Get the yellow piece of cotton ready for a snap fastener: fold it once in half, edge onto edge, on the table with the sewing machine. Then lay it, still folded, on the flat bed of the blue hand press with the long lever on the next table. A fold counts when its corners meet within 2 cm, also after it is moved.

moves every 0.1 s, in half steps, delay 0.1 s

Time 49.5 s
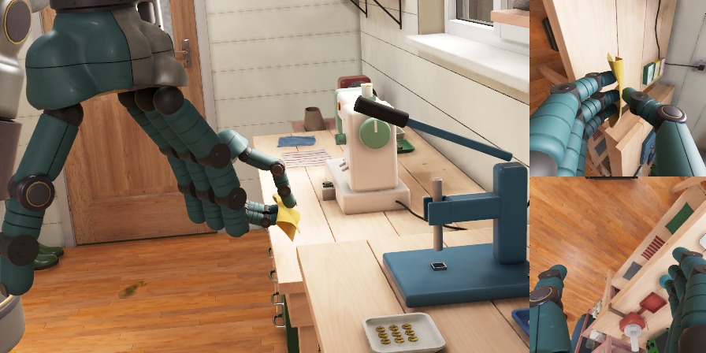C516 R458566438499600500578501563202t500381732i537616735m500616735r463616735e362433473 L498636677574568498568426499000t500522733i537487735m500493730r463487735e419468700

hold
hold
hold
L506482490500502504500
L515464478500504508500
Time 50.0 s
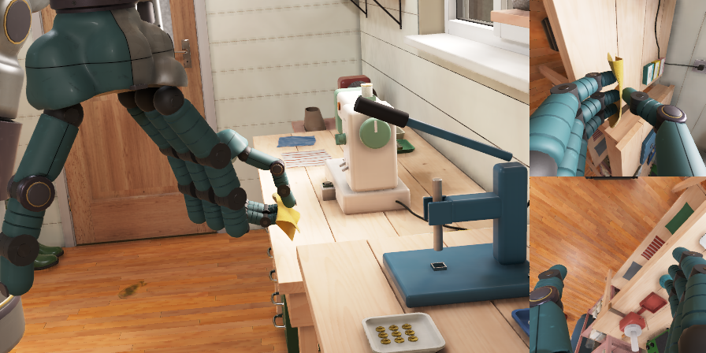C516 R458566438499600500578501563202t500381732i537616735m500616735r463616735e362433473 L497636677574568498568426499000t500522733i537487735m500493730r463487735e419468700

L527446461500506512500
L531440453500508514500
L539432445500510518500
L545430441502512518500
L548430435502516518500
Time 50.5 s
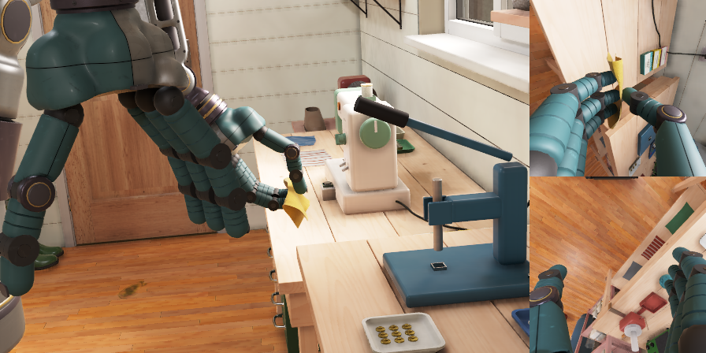C516 R458566438499600500578501563202t500381732i537616735m500616735r463616735e362433473 L506622666565576494576435494000t500522733i537487735m500493730r463487735e425450687

L548434435502520518500
L550440435502522516500m500503499
L550446435502524514500
R496496502 L552454435502526510500e492494500
L553462439502530508500
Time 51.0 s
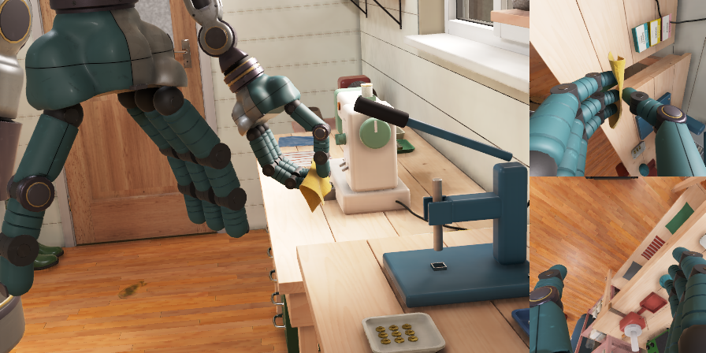C516 R458566438499600500578501563202t500381732i537616735m500616735r463616735e362433473 L518608649550585486582448478000t500522733i537487735m500493730r463487735e428433669

L553472437502532506500
L551480439502534504500e517534524
L549488439500536502500e525544525
L547492443498536500500
L547496443496536498500
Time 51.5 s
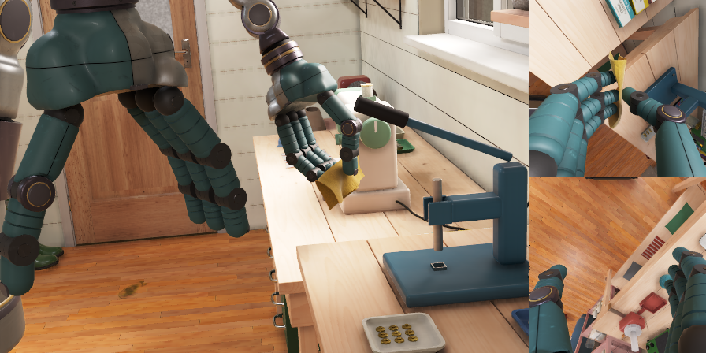C516 R458567438499600500578501563202t500381732i537616735m500616735r463616735e362432473 L532604633539589476576454453000t500522733i537487735m500493730r463487735e430437672

L547498449498534496500
L547500451496534494500
L547502447494534492500
L545506451492534490500e523602551
L545506453490534490500
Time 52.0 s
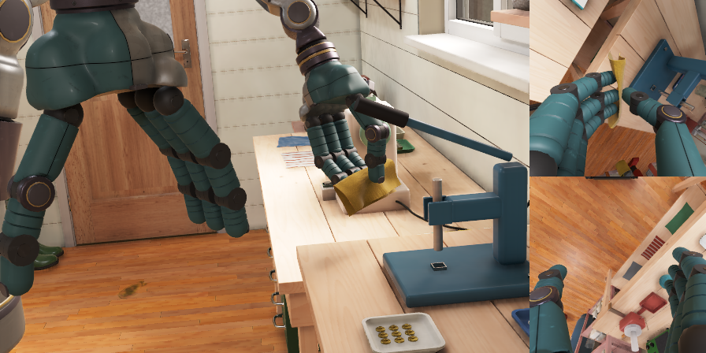C516 R458566438499600500578501563202t500381732i537616735m500616735r463616735e362432473 L544604619531587462557451433000t500522733i537487735m500493730r463487735e437453680

L545506455488532490500
L545506455486532490500
L545510455486532490500
L545510457484532490500e538630511
L545510457484530492500e542632499
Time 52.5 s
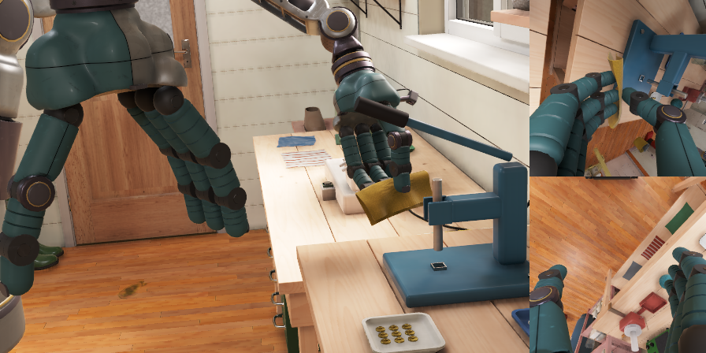C516 R458566438499600500578501563202t500381732i537616735m500616735r463616735e362432473 L556607607521581445531441425000t500522733i537487735m500493730r463487735e444480689

L545510461484530492500e548624483
L541510463484526494500e547608471
L535510467484522494500
L527508473486518496500
L522506479490514496500
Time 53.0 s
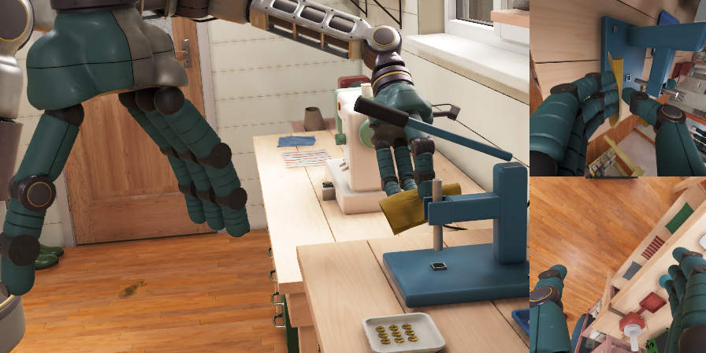C516 R458566438499600500578501563202t500381732i537616735m500616735r463616735e362432473 L567611597508571430510430430000t500522733i537487735m500493730r463487735e456509684

L516502484492510496500
L510500488496506496500
L504498494498502498500
hold
hold
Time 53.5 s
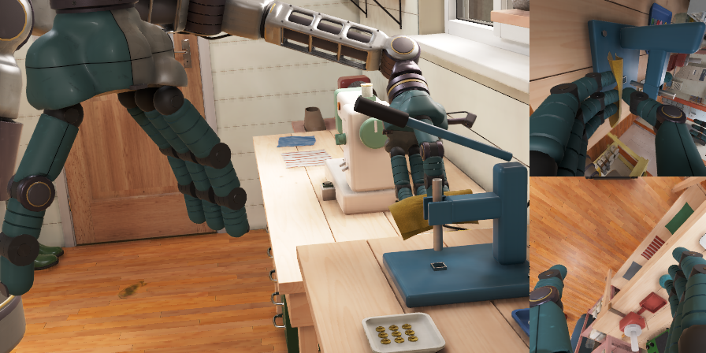C516 R458566438499600500578501563202t500381732i537616735m500616735r463616735e362432473 L570612594503567426504426433000t500522733i537487735m500493730r463487735e462518678

hold
L494498490
L489500478
L487504464
L485506460
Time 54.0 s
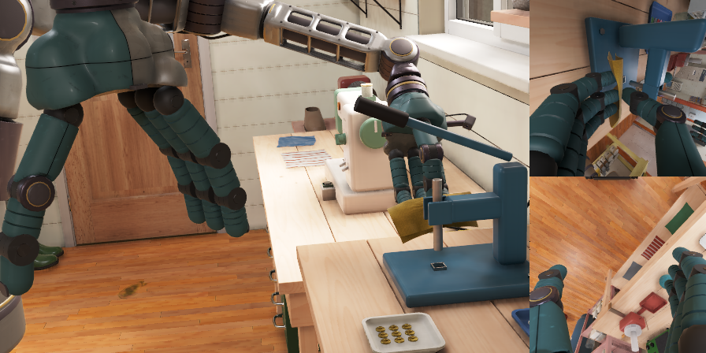C516 R458566438499600500578501563202t500381732i537616735m500616735r463616735e362432473 L569613591504567426504426433000t500522733i537487735m500493730r463487735e462518678

R496496500 L483508456e506512492
L485508460e506516492
L489508466
L491508474
L494502486
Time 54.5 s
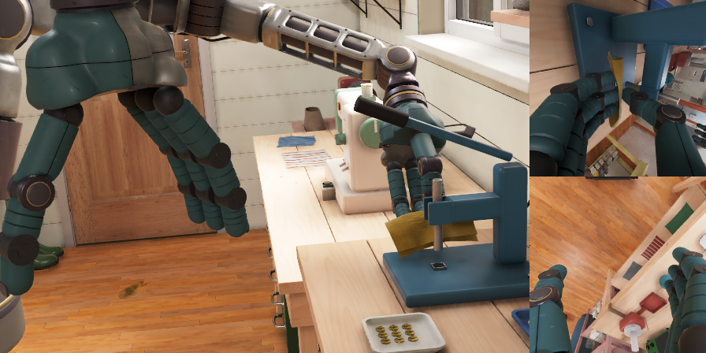C516 R458566438499600500578501563202t500381732i537616735m500616735r463616735e362432473 L566616581504567426505426433000t500522733i537487735m500493730r463487735e462519677

hold
hold
hold
R498496500 L498500504
L498506510502500500500
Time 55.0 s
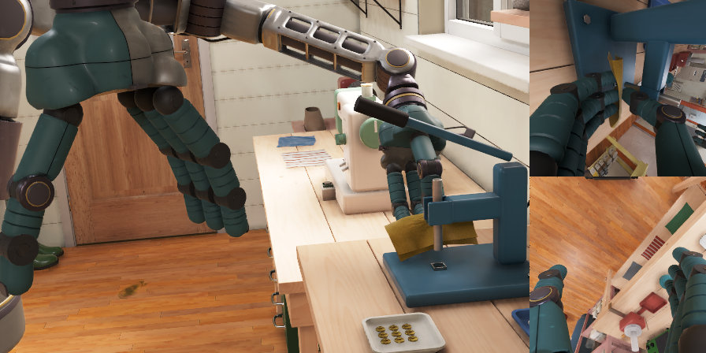C516 R458566438499600500578501563202t500381732i537616735m500616735r463616735e362432473 L566617580504567426504426433000t500522733i537487735m500493730r463487735e463519677

L496512516
L496514520504500500500
L495516524504500500500
L497514526506500500500
L497512528510500500500
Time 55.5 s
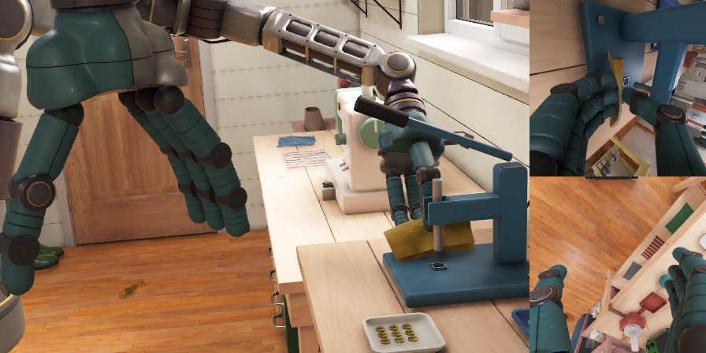C516 R458566438499600500578501563202t500381732i537616735m500616735r463616735e362432473 L566621585504569428505428431000t500522733i537487735m500493730r463487735e462520677

L497508528512500500500
L495508528516500500500
L495510524520500502500e516472484
L496510516522500501500e520466482
L496510508522500501500e523468473
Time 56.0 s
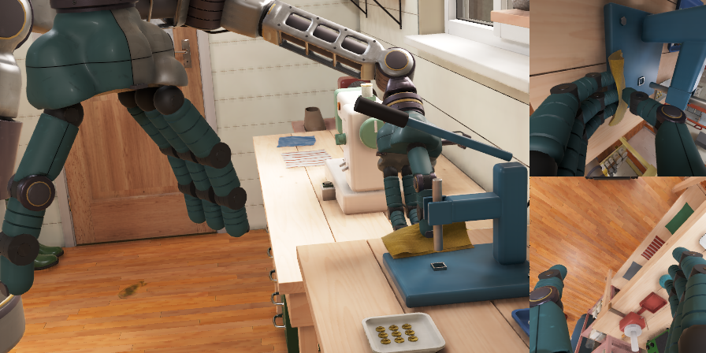C516 R458566438499600500578501563202t500381732i537616735m500616735r463616735e362432473 L566625591503578437505437423000t500522733i537487735m500493730r463487735e463515677

L496512502520500502500
L498504496518500500500
L496504496514500500500
L496500498510500500500
hold
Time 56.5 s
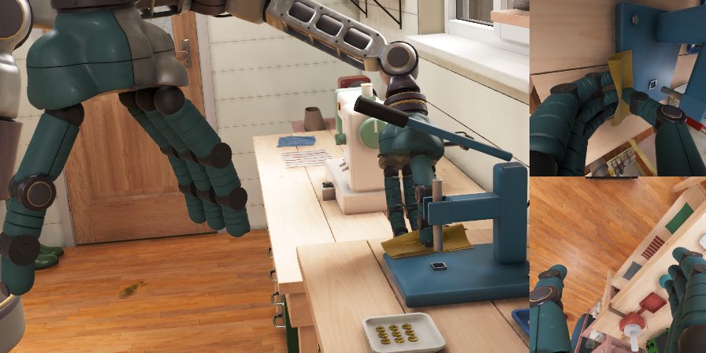C516 R458566438499600500578501563202t500381732i537616735m500616735r463616735e362432473 L566629592503586449506449414000t500522733i537487735m500493730r463487735e467507672

hold
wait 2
L498496500
L498496500502500500500
L498498498506500500500
L496498496510500500500
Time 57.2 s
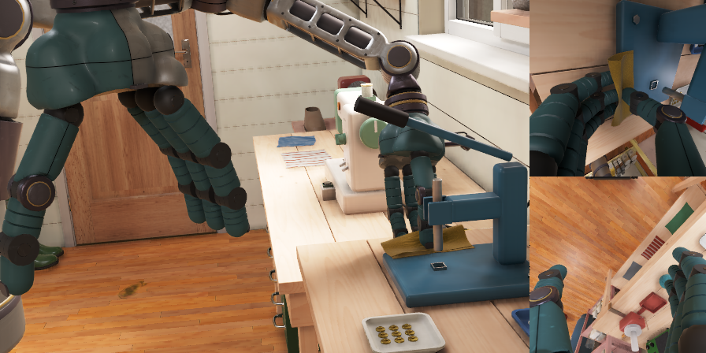C516 R458566438499600500578501563202t500381732i537616735m500616735r463616735e362432473 L566629592502587451506450413000t500522733i537487735m500493730r463487735e468505670

L496498496510500500500
L496498496508500500500
hold
L498500502
L498500502502500500500
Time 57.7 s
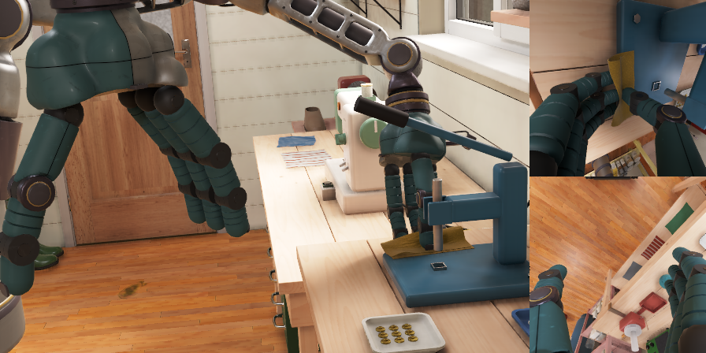C516 R458566438499600500578501563202t500381732i537616735m500616735r463616735e362432473 L565629591502590456506456410000t500522733i537487735m500493730r463487735e470501667

hold
hold
L496500504508500500500t500498499i500496500m500489505r500496500
L496500506514500500500t500504498i500490499m500480505r500490499
L496500502518500502500t500510498i500485500m500474505r500485500
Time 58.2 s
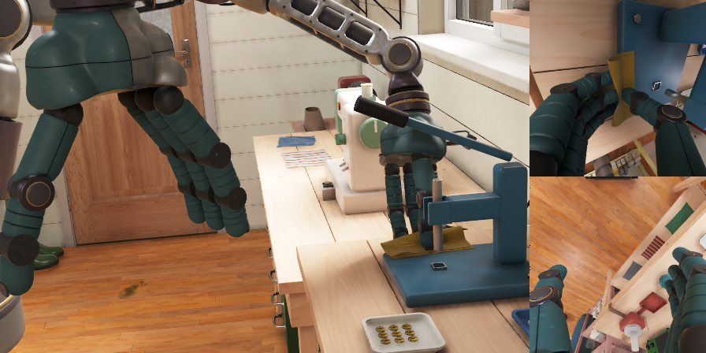C516 R458566438499600500578501563202t500381732i537616735m500616735r463616735e362432473 L566629592502591458506458410002t500522733i537486735m500492731r463486735e471500667

R496498500 L498500498516500502500t500511498m500485501
L498498492514500502500t500510498m500495499
L498496488510500500500t500507499m500501499r500497500
L498494484
R496496500 L498494486504500500500t500499500i500503499m500502499r500503499e510510486
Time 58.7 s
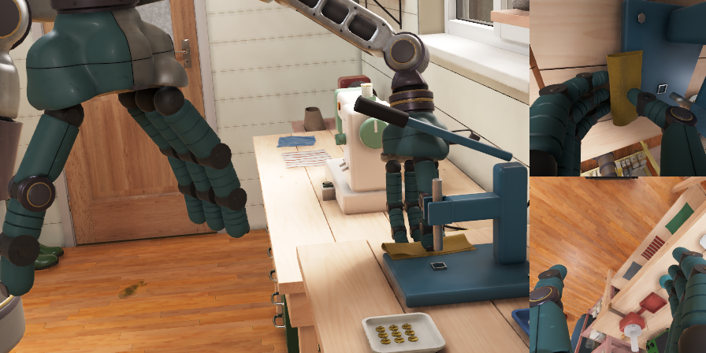C516 R458567438499600500578501563202t500381732i537616735m500616735r463616735e362432473 L566629591501595468506468405036t500534730i537472735m500470734r463472735e474494660

L498494486t500491498i500506498m500505498r500507498e510510486
L498496486t500502502i500499500m500501500r500499500e508510488
L498496488t500499502m500499501
L498496490t500502501i500500501m500499501r500500501
L498496492t500492498i500506499m500504499r500506499
